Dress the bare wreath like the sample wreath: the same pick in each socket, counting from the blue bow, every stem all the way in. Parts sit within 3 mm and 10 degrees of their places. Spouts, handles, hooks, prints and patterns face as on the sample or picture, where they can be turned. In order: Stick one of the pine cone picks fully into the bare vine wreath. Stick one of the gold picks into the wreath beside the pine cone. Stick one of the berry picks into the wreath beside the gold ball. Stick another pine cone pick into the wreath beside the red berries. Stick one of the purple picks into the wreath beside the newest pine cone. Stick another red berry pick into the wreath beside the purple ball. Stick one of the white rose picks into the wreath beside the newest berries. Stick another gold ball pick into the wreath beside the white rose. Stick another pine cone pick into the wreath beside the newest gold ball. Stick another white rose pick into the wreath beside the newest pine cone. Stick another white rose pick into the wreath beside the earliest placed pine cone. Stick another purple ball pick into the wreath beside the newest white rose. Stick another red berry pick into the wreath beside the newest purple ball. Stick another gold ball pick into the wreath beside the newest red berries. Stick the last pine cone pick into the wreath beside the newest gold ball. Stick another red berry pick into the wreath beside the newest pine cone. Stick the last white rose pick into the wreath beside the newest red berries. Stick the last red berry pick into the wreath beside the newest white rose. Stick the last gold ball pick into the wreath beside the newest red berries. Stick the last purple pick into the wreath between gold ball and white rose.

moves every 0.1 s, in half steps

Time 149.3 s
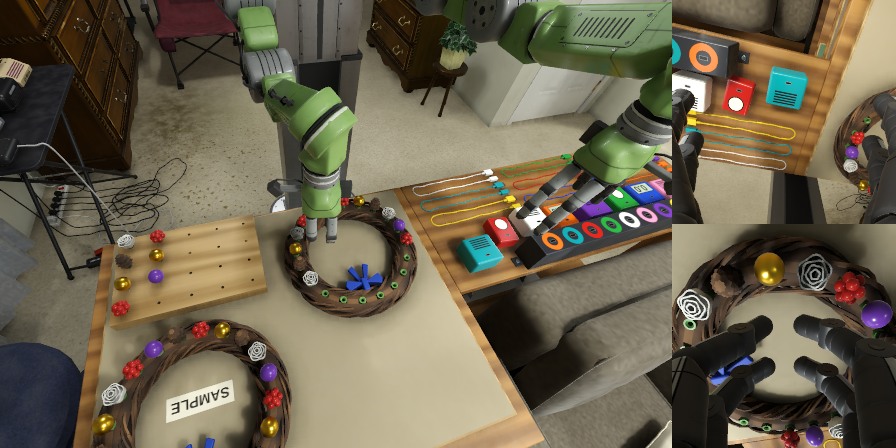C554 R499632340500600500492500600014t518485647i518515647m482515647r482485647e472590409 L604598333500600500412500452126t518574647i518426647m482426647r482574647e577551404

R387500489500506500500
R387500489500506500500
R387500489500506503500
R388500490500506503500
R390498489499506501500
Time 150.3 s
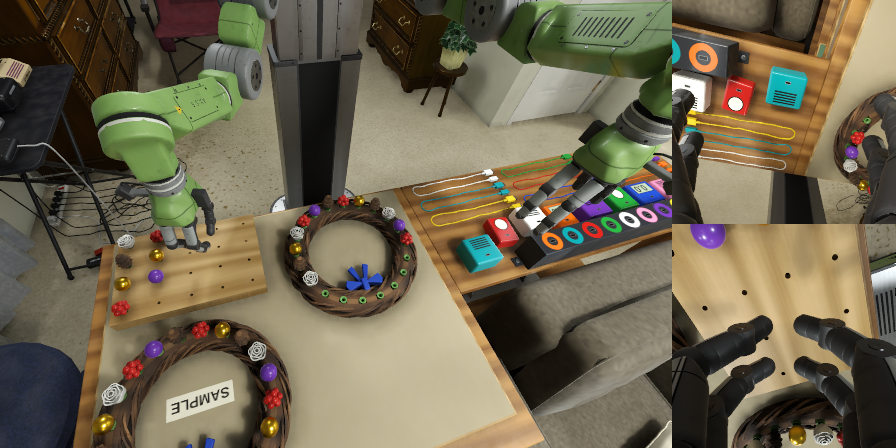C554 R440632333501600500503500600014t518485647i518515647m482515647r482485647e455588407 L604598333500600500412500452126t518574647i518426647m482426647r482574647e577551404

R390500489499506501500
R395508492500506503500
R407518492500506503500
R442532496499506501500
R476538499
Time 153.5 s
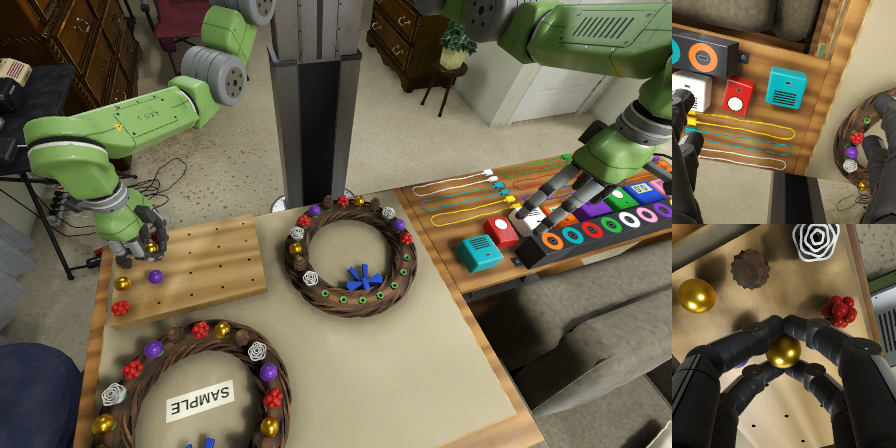C554 R417639330500600499509501600000t519494647i518506647m482506647r482493647e446588402 L604598333500600500412501452126t518574647i518426647m482426647r482574647e577551404

R514416503
R534414503
R566438504
R593470506
R609490507
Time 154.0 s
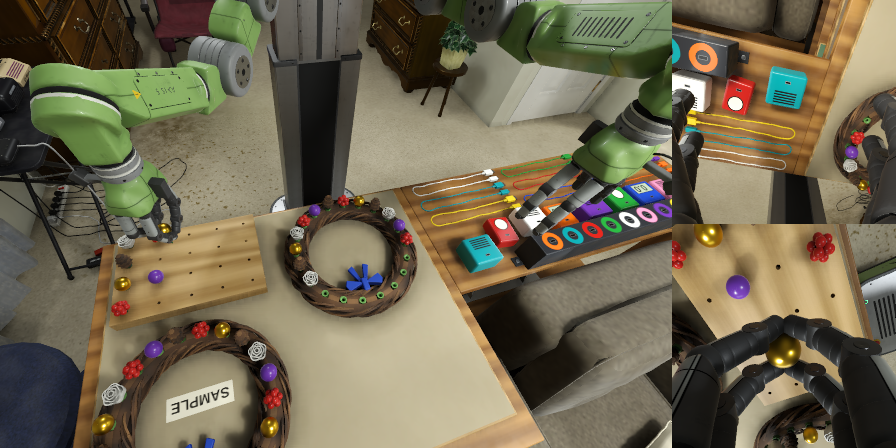C554 R433624331500600499509501600000t519494647i518506647m482506647r482493647e451584403 L604598333501600500412501452126t518574647i518426647m482426647r482574647e577551404

R610496506
R612500507
R609500507
R609498507
R609500507
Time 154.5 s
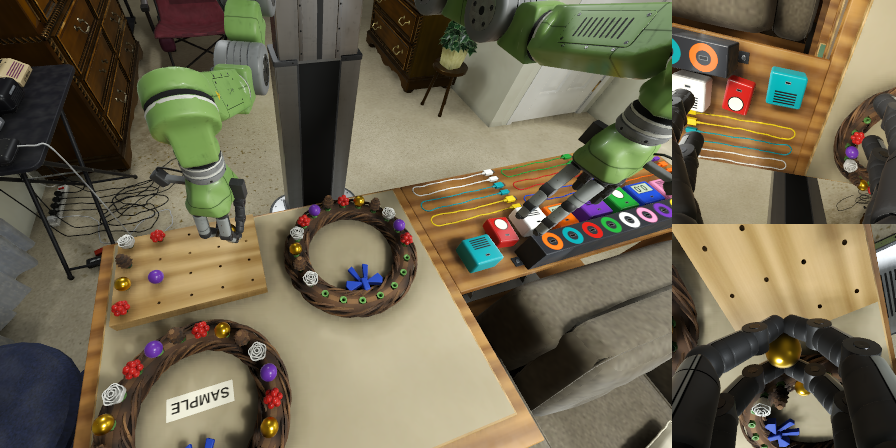C554 R462624332500600500509500600000t519494647i518506647m482506647r482493647e460586406 L604598333501600500412501452126t518574647i518426647m482426647r482574647e577551404

R607498506
R607498506
R609498507
R607498506
R606498507
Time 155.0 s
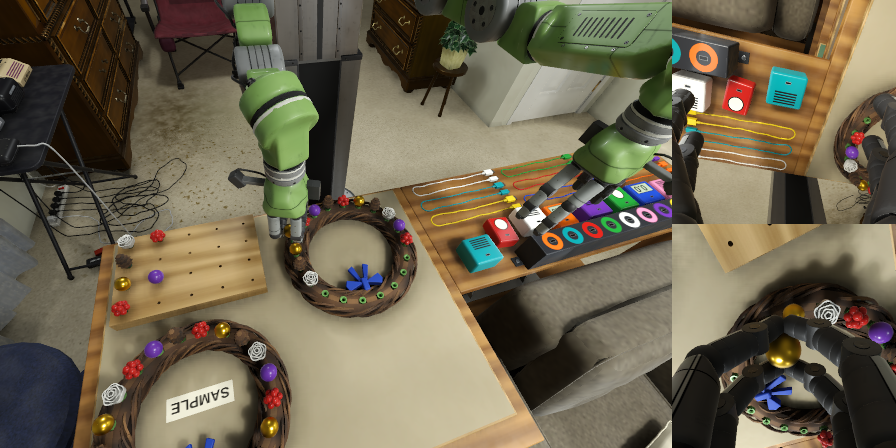C554 R491624333500600500509500600000t519494647i518506647m482506647r482493647e469586404 L604598333500600500412501452126t518574647i518426647m482426647r482574647e577551404

R606498507
R607498506
R607498506
R607498506
R606498507
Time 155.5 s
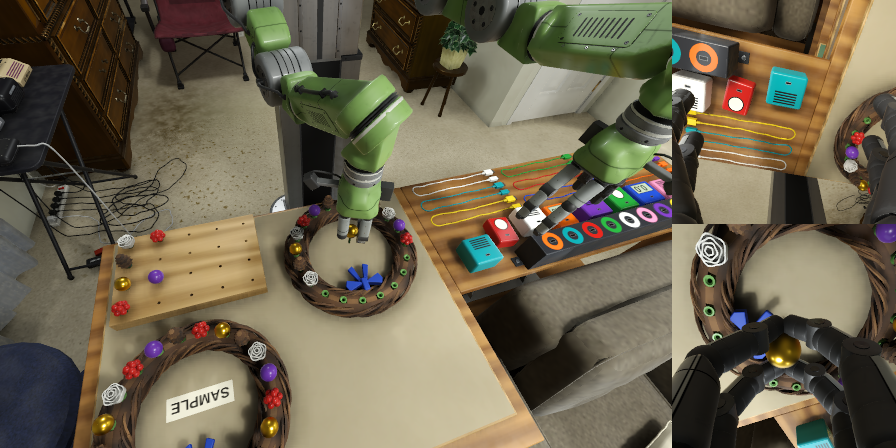C554 R520624335499600500509500600000t519494647i518506647m482506647r482493647e481585399 L604598333500600500412501452126t518574647i518426647m482426647r482574647e577551404

R606496507
R606496507
R605498506
R596502506
R571510503
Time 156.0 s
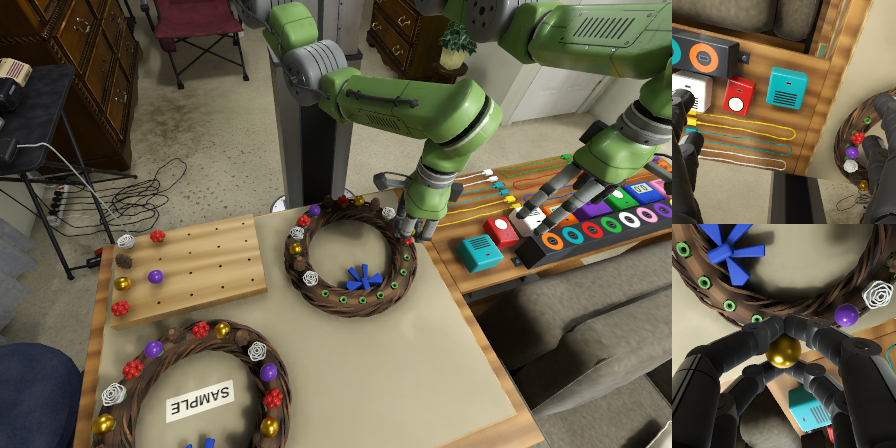C554 R547625336499600500509500600000t519494647i518506647m482506647r482493647e497579393 L604598333500600500412500452126t518574647i518426647m482426647r482574647e577551404

R542516503
R516512501
hold
hold
hold
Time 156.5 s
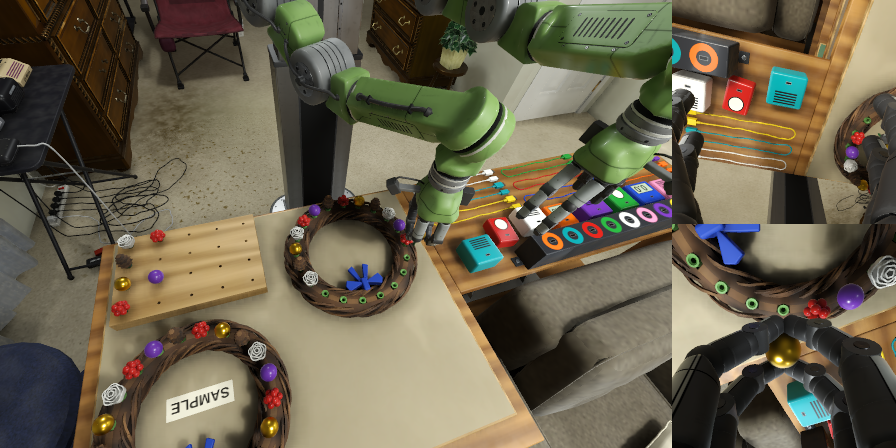C554 R551627336500600500509500600000t519494647i518506647m482506647r482493647e500578393 L604598333500600500412500452126t518574647i518426647m482426647r482574647e577551404

hold
Re503484497
hold
hold
R496516501
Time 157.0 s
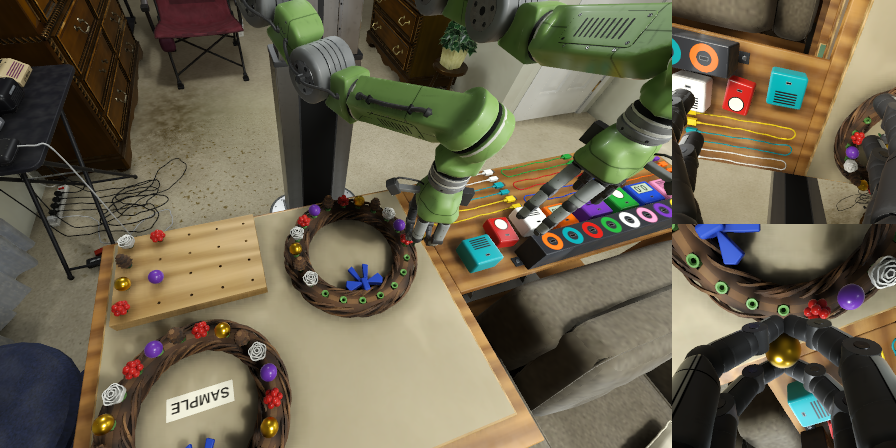C554 R551627336500600500509500600000t519494647i518506647m482506647r482493647e500577393 L604598333500600500412500452126t518574647i518426647m482426647r482574647e577551404

R496534501t500503499i500495498m500495498
R497546503r500505498
R499546501
R499540501
R497526503
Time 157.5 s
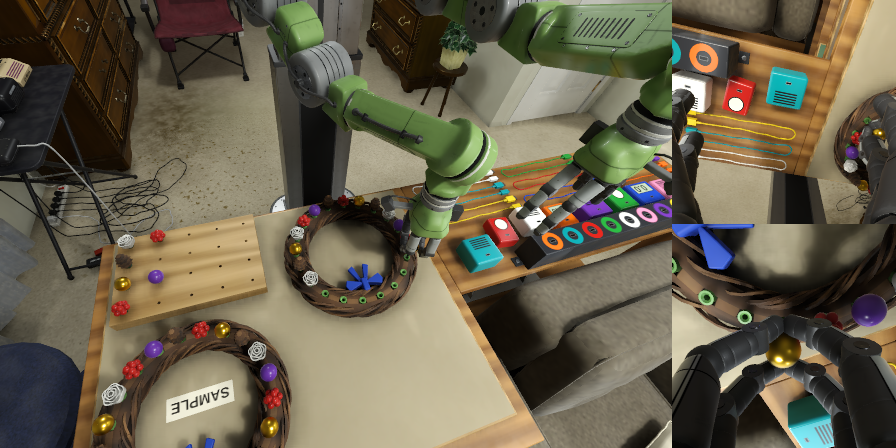C554 R551639336500600500509500600000t519494647i518506647m482506647r482493647e499579393 L604598333500600500412500452126t518574647i518426647m482426647r482574647e577551404

R497512503
R497506503m500496498
Rt500500499i500499499m500499499r500501499
Rt500495500i500505500m500505500r500496500
Rt500491500i500509500m500509500r500492500
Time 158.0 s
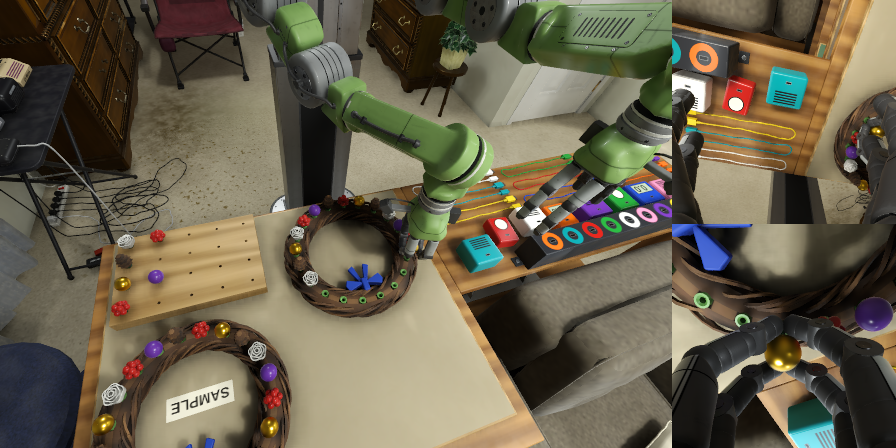C554 R551640336500600500509500600001t519491647i518508647m482508647r482492647e499580394 L604598333500600500412500452126t518574647i518426647m482426647r482574647e577551404

Rr500492500
hold
hold
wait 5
R496498501
hold
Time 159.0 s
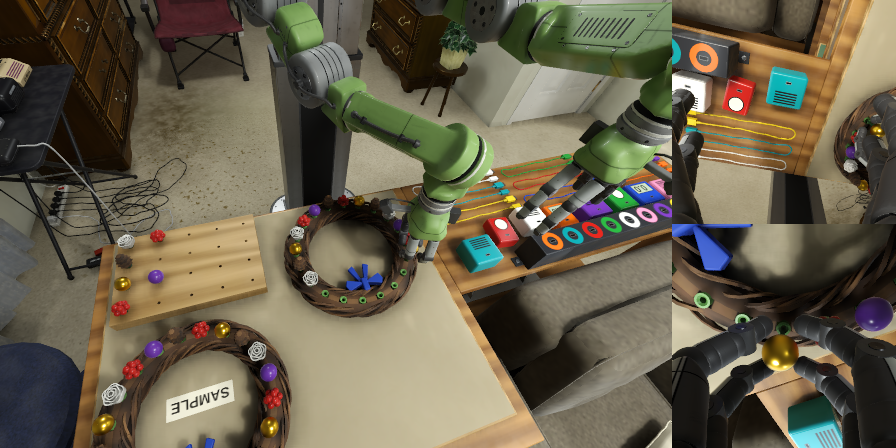C554 R551640336500600500509500600014t519485647i518515647m482515647r482485647e499580394 L604598333500600500412500452126t518574647i518426647m482426647r482574647e577551404

R496498501
hold
hold
R497480503
R500462503t500503500i500496500m500497500r500503500
R513458499t500506500i500494500m500494500r500505500
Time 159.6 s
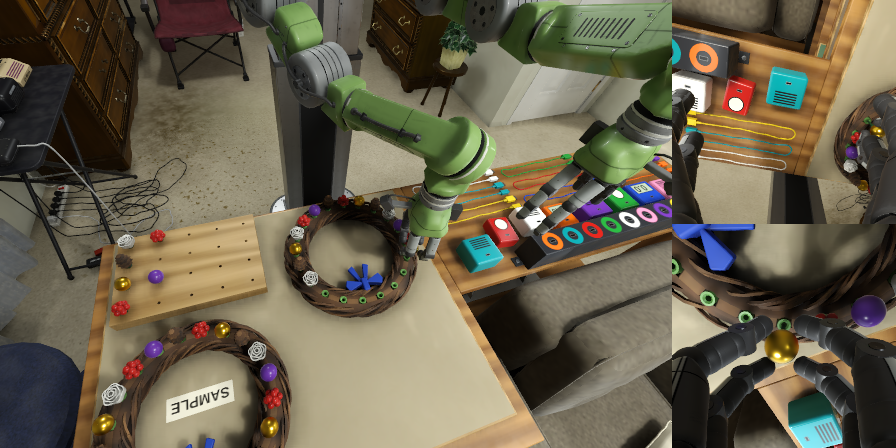C554 R551636336500600500509500600014t519485647i518515647m482515647r482485647e499580394 L604598333500600500412500452126t518574647i518426647m482426647r482574647e577551404

R524466496r500505500
R523480497t500506500i500494500m500494500r500505500
R511494500t500506500i500494500m500494500r500505500
R501508501t500505500i500494500m500494500r500505500
R497514503t500502499i500498499m500498499
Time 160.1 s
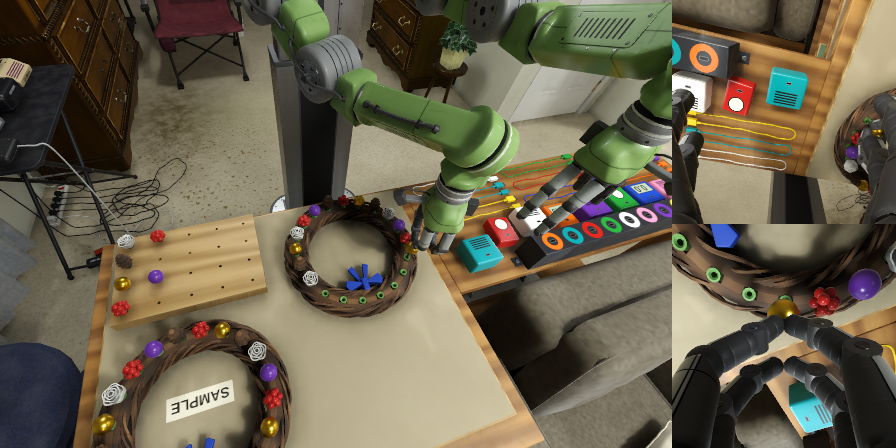C554 R555633335500600500509500600000t519494647i518507648m482507647r482492647e502576391 L604598333500600500412500452126t518574647i518426647m482426647r482574647e577551404

R496520504t500505498i500492497m500493497r500507498
R494524506t500509496i500487494m500488494r500512495
R493528504t500512495i500484493m500485493r500514493
R496530504
R496526501
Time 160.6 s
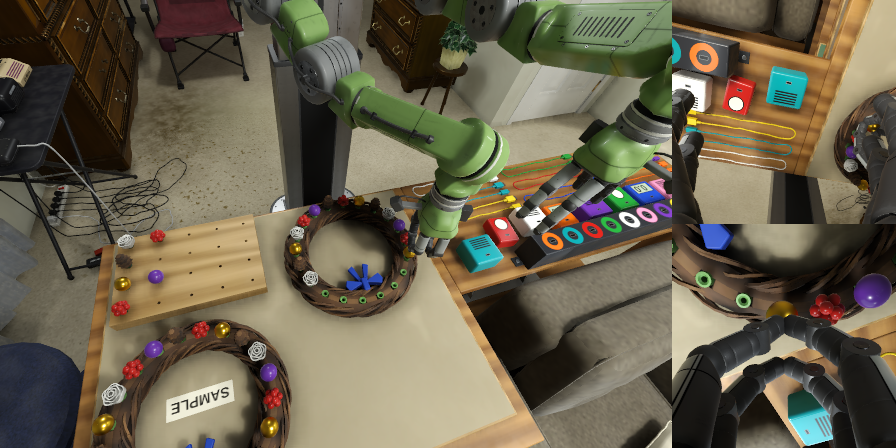C554 R555638336500600500509500600000t519495647i518506647m482505646r482494647e502577392 L604598333500600500412500452126t518574647i518426647m482426647r482574647e577551404

R496520501
hold
R494512503
hold
hold
R494496503
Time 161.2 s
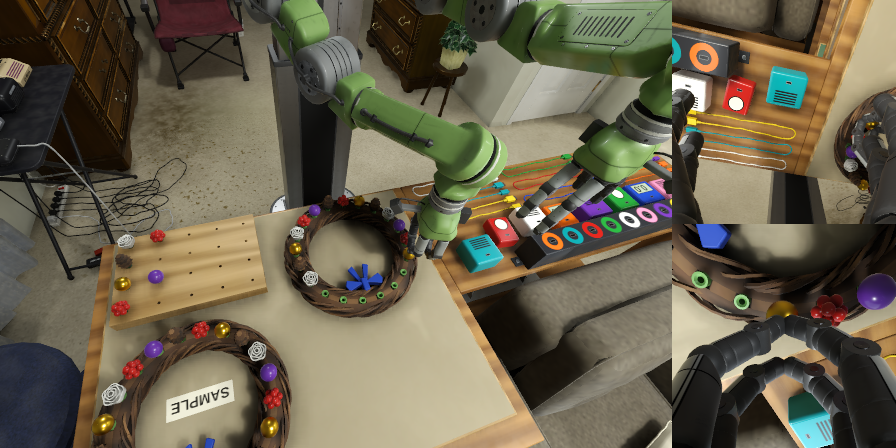C554 R555639335500600499509501600000t519495647i518506647m482505646r482494647e502577392 L604598333500600500412500452126t518574647i518426647m482426647r482574647e577551404

R490478501t500509495
R465462499501506499500t500505497i500491495m500492496r500508496
R434458499500510500500t500496499i500501498m500502499r500498499
R405474499500512500500t500490500i500509500m500509500r500491500
R390490497500512500500m500510500r500491500
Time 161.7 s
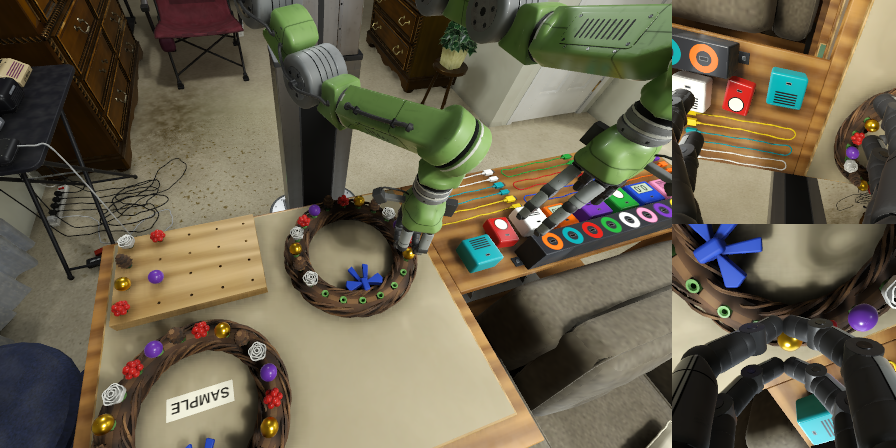C554 R544632335500600500515500599000t519491646i518508646m482507646r482492646e494581394 L604598333500600500412500452126t518574647i518426647m482426647r482574647e577551404

R383498496500514500500i500508501
R384500495501514501500
R385500493501514501500t500499500
R387500495501512501500
R385500496500512503500
